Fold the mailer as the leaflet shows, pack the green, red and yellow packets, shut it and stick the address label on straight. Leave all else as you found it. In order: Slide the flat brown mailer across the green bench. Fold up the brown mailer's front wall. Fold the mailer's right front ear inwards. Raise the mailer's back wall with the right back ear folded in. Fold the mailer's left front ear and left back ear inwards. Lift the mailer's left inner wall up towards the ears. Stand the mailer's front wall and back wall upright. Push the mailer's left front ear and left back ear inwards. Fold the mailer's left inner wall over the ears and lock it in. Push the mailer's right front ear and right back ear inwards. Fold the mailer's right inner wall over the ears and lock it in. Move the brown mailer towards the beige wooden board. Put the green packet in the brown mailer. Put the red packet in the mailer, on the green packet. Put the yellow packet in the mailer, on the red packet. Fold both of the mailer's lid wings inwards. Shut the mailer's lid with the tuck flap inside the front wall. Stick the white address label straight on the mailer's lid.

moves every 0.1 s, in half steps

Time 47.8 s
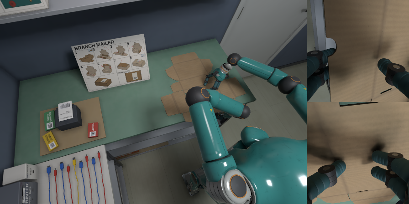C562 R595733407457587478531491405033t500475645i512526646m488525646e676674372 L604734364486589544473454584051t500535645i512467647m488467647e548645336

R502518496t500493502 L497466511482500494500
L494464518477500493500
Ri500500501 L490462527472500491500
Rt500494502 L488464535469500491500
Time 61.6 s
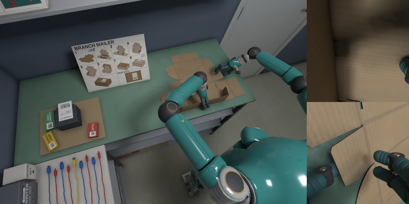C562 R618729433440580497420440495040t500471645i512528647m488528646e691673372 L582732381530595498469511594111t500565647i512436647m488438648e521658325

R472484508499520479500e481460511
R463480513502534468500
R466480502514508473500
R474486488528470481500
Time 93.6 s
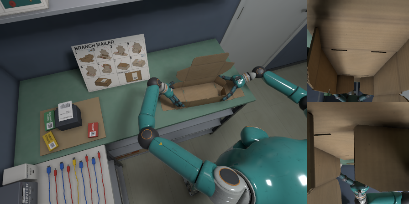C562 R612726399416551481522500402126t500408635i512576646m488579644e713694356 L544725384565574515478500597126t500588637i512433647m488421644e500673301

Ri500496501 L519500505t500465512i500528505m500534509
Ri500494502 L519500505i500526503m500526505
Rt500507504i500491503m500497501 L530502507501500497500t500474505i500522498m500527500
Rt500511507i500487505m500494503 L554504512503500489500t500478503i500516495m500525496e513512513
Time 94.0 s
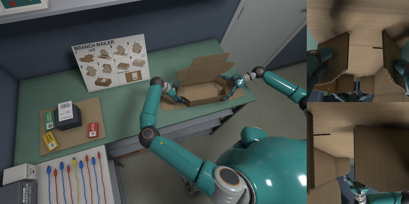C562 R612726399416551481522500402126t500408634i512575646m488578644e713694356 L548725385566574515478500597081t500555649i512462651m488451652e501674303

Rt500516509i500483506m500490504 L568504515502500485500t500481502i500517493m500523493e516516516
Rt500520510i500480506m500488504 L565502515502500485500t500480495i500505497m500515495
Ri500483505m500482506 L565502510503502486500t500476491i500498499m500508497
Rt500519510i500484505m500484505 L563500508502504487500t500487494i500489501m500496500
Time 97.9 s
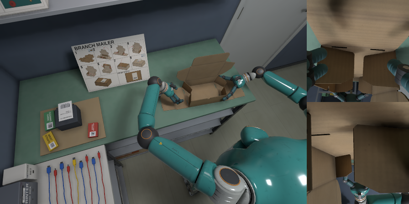C562 R612727399416551481522500402126t500406634i512576646m488578644e714694356 L541723383563576515475502597073t500545645i512455647m488454646e499671301

Rt500498497i500503498m500503498 L406466480487488513500i500512500m500512500
R499496503493500500500i500502499 L404478481487488510500t500497500i500512500m500512500e487466487
R499488510482500497500 L404490483487486510500t500494500i500512500m500512500
R498482515473500493500i500499501 L409514485488486512500t500489500i500512500m500512500
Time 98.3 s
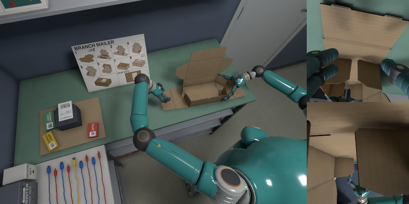C562 R612725400417551478522494403126t500403630i512579644m488583641e712693358 L520717379555582513465508593053t500538645i512469647m488468647e496664297

R495482515470500493500t500507505i500493503m500493503 L421544489488486512500t500488500i500505500m500505500
R494482518470500493500t500514509i500486505m500486506 L446562493490490511500t500488500i500505500m500505500
R495484519468500494500t500522512i500479506m500479507 L475566497t500497499i500504499m500503499
R497490514476498496500t500518510i500483506m500485506 L503552501t500488496i500513497m500513497
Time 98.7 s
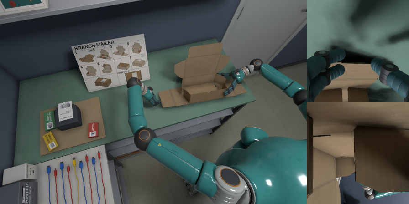C562 R611721403419548467521471407126t500409634i512574646m488575645e704690363 L508729377549586511458512590032t500525645i512477646m488476646e497668299

Rt500516509i500485505m500488505 L522532505t500497500i500502500m500502500
R500504500497500499500t500511507i500489505m500493504 L533512508t500486497i500508498m500509498e501500502
Rt500508505i500492503m500496502 L530504507t500503502i500495501m500496501
Rt500506504i500494503m500497502 L527498507m500494502
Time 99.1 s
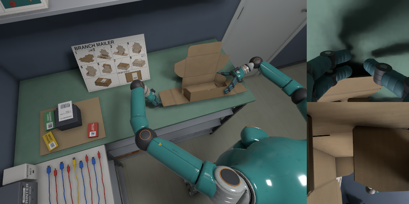C562 R612720404419548465520467408126t500408634i512574646m488576645e702689364 L512733378548587511458512590014t500516643i512483645m488486644e497669299

R492504495t500505503i500495502m500498501 L523498507m500490504
Rt500505503i500496501 L516498507m500490504
R491502494497498499500t500505504i500497501 Li500499501m500491503
Ri500498500m500497501
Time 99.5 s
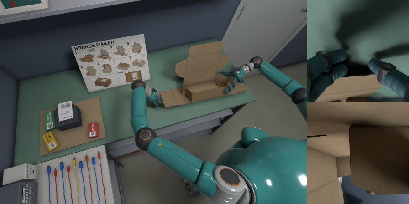C562 R612720404420548465520466408126t500404632i512574646m488578644e702689364 L513733378548587511458512590028t500523645i512478646m488478647e497669299

Ri500499500 Lm500494501
Rt500506504 Lm500496501
Ri500500501m500497502
R493504492505498501500 L512492500505498497500m500499500
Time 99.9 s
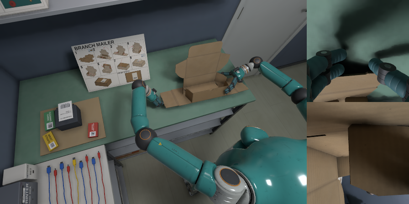C562 R612720404420548465520466408126t500404632i512575646m488579644e702689364 L514733378548587511458512590030t500523645i512478647m488474648e497669299

R493508485513498502500m500497502 L517482494512498493500m500501500
R496512481523500503500 L526474493518500491500
R497518479529500506500i500498501e537512480 L536472502520506495500
R497522479530500507500e538514477 L546476510515512498500m500499500
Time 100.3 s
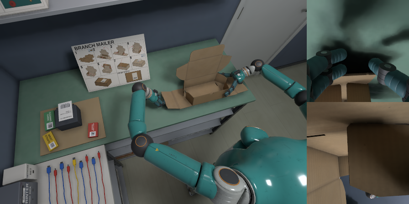C562 R612722402418551472522482404126t500404631i512577646m488582643e708690361 L517729377552583520460503592028t500523645i512478647m488478647e493669292

R498522480527500507500 L553484515507514503500
R496520486521502504500 L556486515500512507500
R497520490514502503500 L553482515496510509500
R499514494508500502500 L550470514496508509500
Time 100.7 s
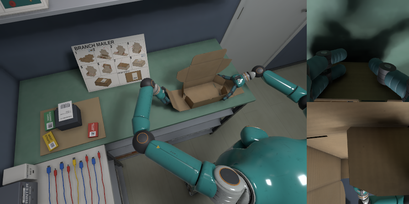C562 R612727399416551481522499402126t500404632i512576646m488581643e713694357 L528725380550585516469500595029t500523645i512478647m488476647e495667297

Ri500497501 L554462512498506508500e511470526
L561454512497502514500m500501500
R499502498500500500500 L567448514493496523500
R500500500t500503502 L570452512490478530500m500502500
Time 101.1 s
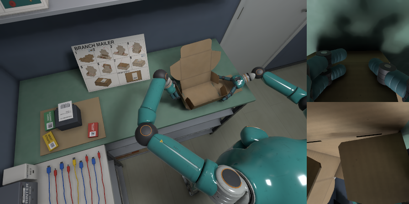C562 R612728399416551481522500402126t500407634i512573647m488579644e713694356 L540716383541590512471500596029t500523645i512478647m488477647e499659303

L571462509486450532500
L566474505484430528500
L556484504481416523500e545456548
L548492502479408520500e554462551
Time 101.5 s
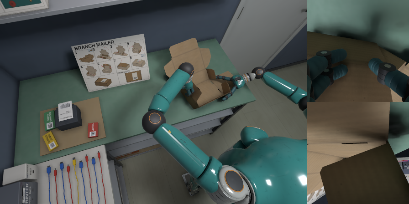C562 R612728399416551481522500402126t500408635i512573647m488577645e713694356 L553710384514598513431500572027t500523645i512478647m488479647e506649312

L543500498478400513500e555476549
L535508493477394509500m500498500e549490543
L526516489481390500500e530500526
Ri500503498m500502498 L518518487489398493500m500496501e511506510
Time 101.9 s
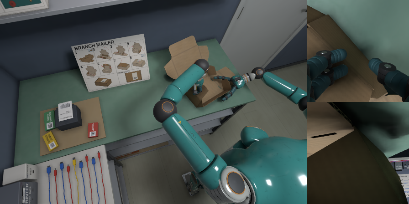C562 R612728399416551481522500402126t500409635i512573647m488577645e713695356 L560711382501600503400501504027t500523645i512478647m488479646e516646321

Rt500504503i500514491m500510493 L506512491494436494500
Ri500515490 L502506496496476498500m500497500
Ri500510493
Ri500504498m500503498 Lm500498500
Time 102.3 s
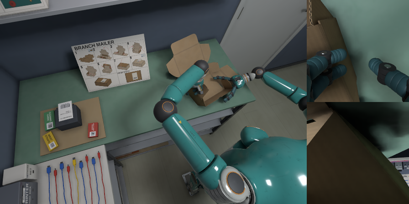C562 R612728399416551481522500402126t500412637i512586639m488586639e713694356 L561713381503600500403503476028t500523645i512478647m488478646e516647321

hold
hold
hold
R501500497
